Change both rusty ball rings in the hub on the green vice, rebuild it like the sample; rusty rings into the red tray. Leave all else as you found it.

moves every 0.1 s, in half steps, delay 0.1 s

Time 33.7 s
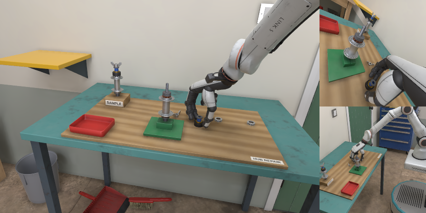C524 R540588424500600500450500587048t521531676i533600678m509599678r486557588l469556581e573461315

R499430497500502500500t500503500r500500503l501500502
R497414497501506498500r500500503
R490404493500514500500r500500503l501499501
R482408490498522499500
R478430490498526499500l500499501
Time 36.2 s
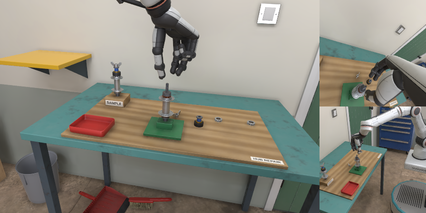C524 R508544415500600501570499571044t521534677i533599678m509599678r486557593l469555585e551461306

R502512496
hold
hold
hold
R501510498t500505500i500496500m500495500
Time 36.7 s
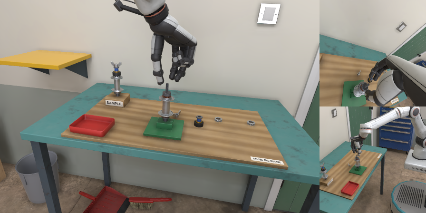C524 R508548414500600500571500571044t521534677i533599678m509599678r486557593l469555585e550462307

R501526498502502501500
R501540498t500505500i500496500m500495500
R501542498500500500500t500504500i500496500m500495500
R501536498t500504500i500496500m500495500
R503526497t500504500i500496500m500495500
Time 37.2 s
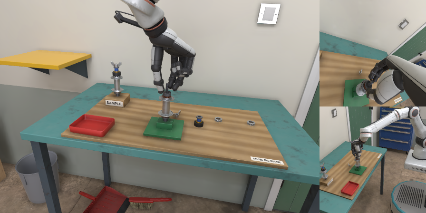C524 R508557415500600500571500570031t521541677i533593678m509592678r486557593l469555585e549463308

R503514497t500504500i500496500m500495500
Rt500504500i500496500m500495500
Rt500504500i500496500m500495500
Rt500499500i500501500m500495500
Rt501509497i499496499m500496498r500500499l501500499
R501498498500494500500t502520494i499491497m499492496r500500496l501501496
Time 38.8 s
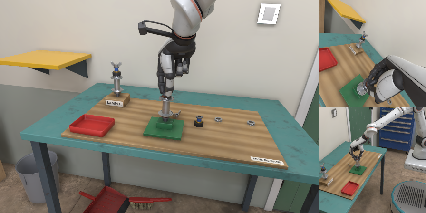C524 R508560414501600500479501598017t521547676i534586678m508584678r486558581l469558574e563454299

R501496498499464502500t501525491i498489496m500487494r500502499
R500496500499466502500r500502499
R500496500501480503500
Rr499501500
hold
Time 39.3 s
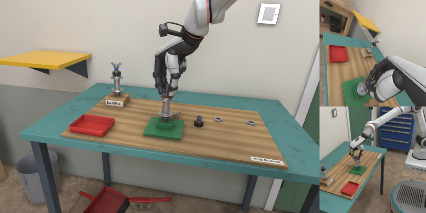C524 R508560415501600501451500587017t521547676i535585677m509584678r486560579l469559572e566455300

R499496497499500502500
hold
hold
hold
R498494499t501513496i498495498m500494497
Rt501500500i500499500m500499500
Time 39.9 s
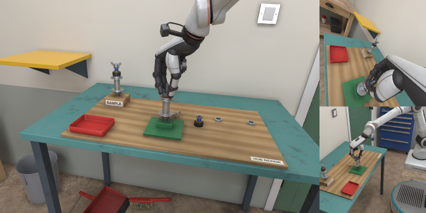C524 R508560415500600501451500587017t521547676i535585677m509584678r485561579l469559572e566455300

R499494497t500499500i500501500m500501500
Rt500499500i500502500m500502500
Ri500503500m500503500
R499498493t500499500i500503500m500503500
R487498479t500495500i500506501m500509500r500500504l501498505
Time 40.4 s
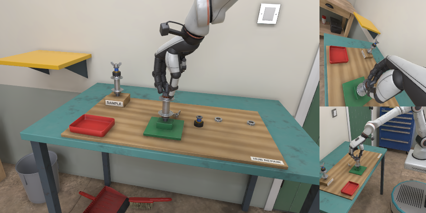C524 R507559415500600500451500587023t521543677i535588677m509588678r485561579l469559572e566454300

R477498462t500494500m500509500r500498505l500498504
R482500451t500496500m500506499r500497510l501498508
R491500457i499501500l501499505
R479498497t501500500i499501500m500498499r500500505l501500504
R465498541m500496499r500500503l500500502
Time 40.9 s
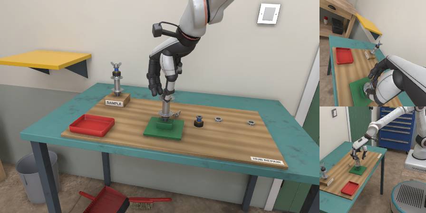C524 R503559406500600501451499587037t521538677i534594678m509600678r485557589l469556580e566453295

R477500562m500497500r500500503l500500502
R506500555m500497500l501500502
R526496525l501500502
R530496496
R533496490t497500500r500499501l501499501
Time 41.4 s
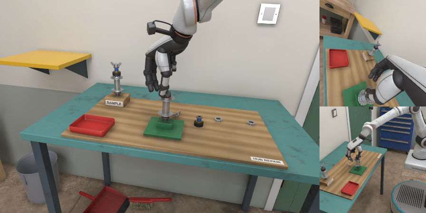C524 R501560417500600499451501587034t524539677i534594678m509595678r486558593l469556583e563457304

R536498498t495499500
R534498513
R527496523t494502500
R513496530t495504499
R507498529t497506499
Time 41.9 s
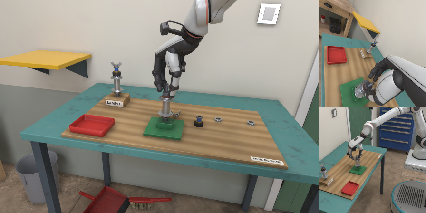C524 R508560419500600500451500587039t520534677i534594678m509594677r486557594l470555584e565457304

R525498513t500507499
R546496490t502506499
R550496456t503501500
R532498436t503499500
R500498461t502498500
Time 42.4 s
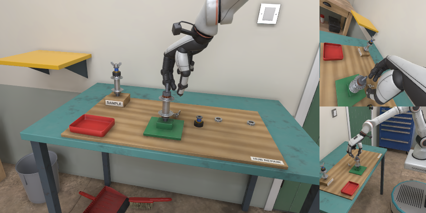C524 R517559417499600500451499587033t520540676i534594678m509594678r486557594l470555584e569453298

R473498497
R456500496
R454498476i501498499
R453498468i501496499
R456498470i500494498
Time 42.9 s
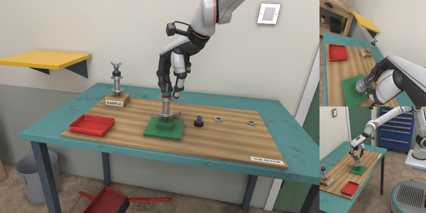C524 R510559413500600500451500587036t521539676i534599679m509594677r486557594l470555584e567454298

R471500461i500497499
R485500459i500500501m500494499
R476500496i500501501m500493499
R465498541m499492498
R477500562m500498499
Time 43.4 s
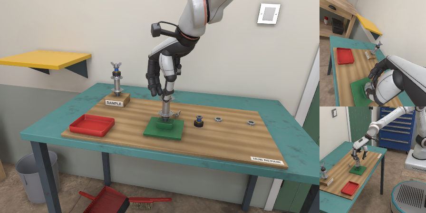C524 R501559408500600501451499587034t521539676i534594678m509594678r486557594l470555584e564454299

R505498554m500501500
R523496523m500502501
R528496495m500502501
R533496490m500501500
R536498498t496498501
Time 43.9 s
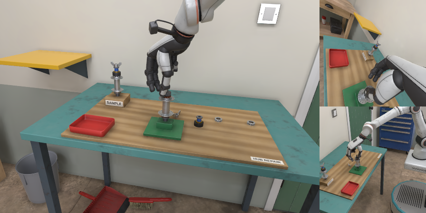C524 R503559416500600500451500587033t525540676i534594678m509594678r486557594l470555584e564456302

R534498513t495499501
R527498523t494501500
R513498530t495504499
R507498529t497506499
R523496512t500506499
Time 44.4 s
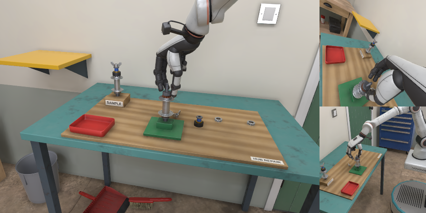C524 R509559421500600500451500587037t518535677i534594678m509594678r486557594l470555584e565457306

R544496495t501505499
R537496490t502501500
Rt503499500
hold
hold
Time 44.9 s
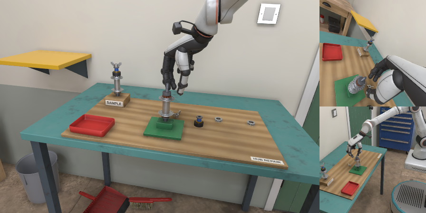C524 R515559422500600500451499587033t521540677i534594678m509594678r486557594l470555584e567456304

R514498463t500499500
R522498435
R503496458
R473498497
R456500496
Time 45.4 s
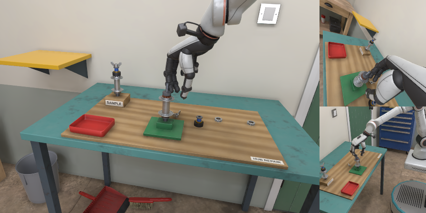C524 R517559414500600501451499587035t521539677i533594678m509594678r486557594l470555584e569454298

R452498475
R453498467
R456498470i500494498
R472500464i500498499
R486500461m500494498
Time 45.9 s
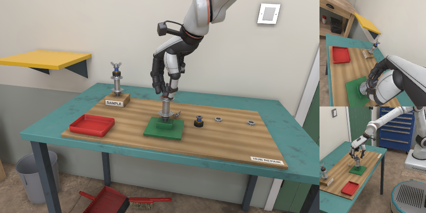C524 R504559409500600501451500587037t521539677i534593678m509600679r486557594l470555584e566453296

R477498497i500501501m500492498
R463498540m500492498
R477500562m500497499
R505500554m500501501
R525496524m500502501
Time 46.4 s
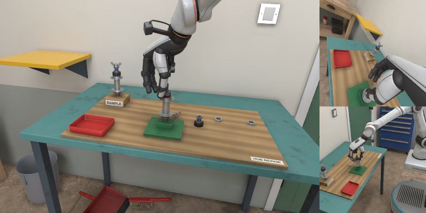C524 R499560415501600500451501587033t521538677i534594678m509592677r486557594l470555584e562457304

R529496493m500502501
R533496490
R535498500t496499500m500501500
R534498513t495500500
R527496523
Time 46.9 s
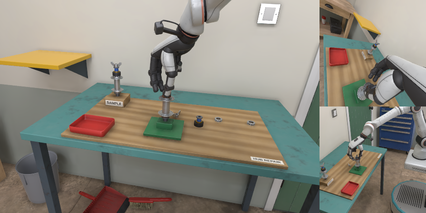C524 R506559416500600500451500587037t524536677i534594678m509594678r486557594l470555584e565456302

R513496530t495504499
R507498529t497505499
R525498513t499507499
R546496490t502506499
R548496455t502501500
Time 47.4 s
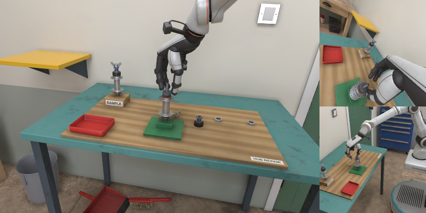C524 R511559422500600500451500587035t518539677i534594678m509595678r486557594l470555584e566457306

R532498436t503499500
R500498461
R473498497t501498501
R457502494t500499500
R452500475i501498499
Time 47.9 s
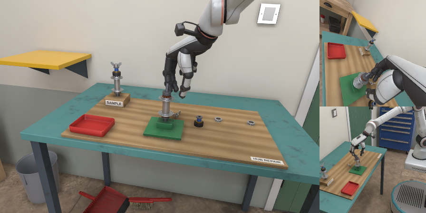C524 R515559415500600501451499587035t521539677i533596679m509595678r486557594l470555584e569454298

R453498467
R456498470i500494498
R470500463m500496499
R485500459i500500501m500494498
R476498494i500501501m500493498
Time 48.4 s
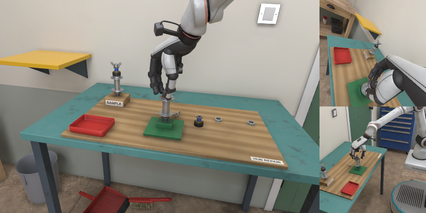C524 R504559407500600501451499587036t521539676i534593677m509599679r486557594l470555584e567452294

R463498540m499492497
R477500562m500497499
R505500554m500501501
R525496524m500502501
R528496495m500502501
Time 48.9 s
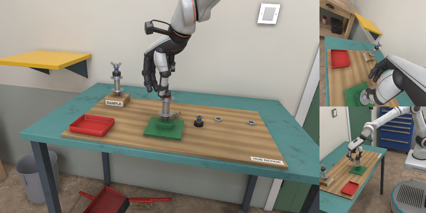C524 R499559417500600500451501587033t521539676i534594678m509592677r486557594l470555584e562457304

R533496490
R536498498t496499500
R534498513t495500500
R525496522t495502500
R513496530t495504500
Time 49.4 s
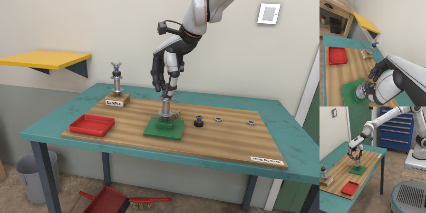C524 R508559418500600500451500587038t522535677i534594678m509594678r486557594l470555584e565456303

R507498529
R525498513t499507499
R544496495t501506499
R537496490t502501500
Rt503499500
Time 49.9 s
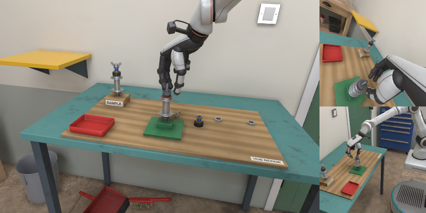C524 R515559422500600500451500587032t519540677i534594678m509594678r486557594l470555584e567456304

Rt502498500
hold
R504498491
R514498463
R520498439
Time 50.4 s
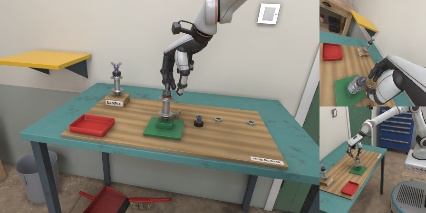C524 R515559420500600500451500587034t521539677i534594678m509594678r486557594l470555584e568455301

R502496461
R473498497
R456500496
R454498476
R453498467i500496499
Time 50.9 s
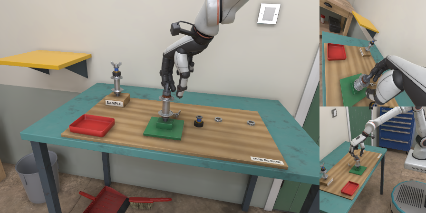C524 R512559414500600501451499587037t521538677i534599679m509594678r486557594l470555584e567454298

R456498470i500494499
R470500463
R485500461i499500500m500494498
R477498497i500501500m500493497
R465498541m500492497
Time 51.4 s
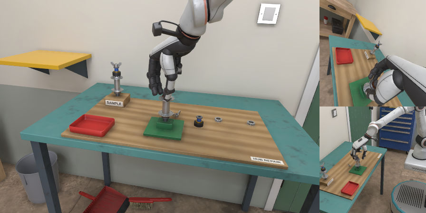C524 R503559406500600501451499587036t521538677i533593678m509597679r486557594l470555584e566453295

R477500562i500501500m500497499
R504500556m500501501
R525496524
R529496493m500502501
R533496490
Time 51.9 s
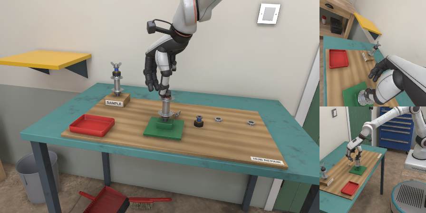C524 R501559417500600499451500587033t524539677i533594678m509593678r486557594l470555584e564456303

R535498500t496499500
R534498513t495500500
R530498522
R515496531t496504499
R508496532t497505499
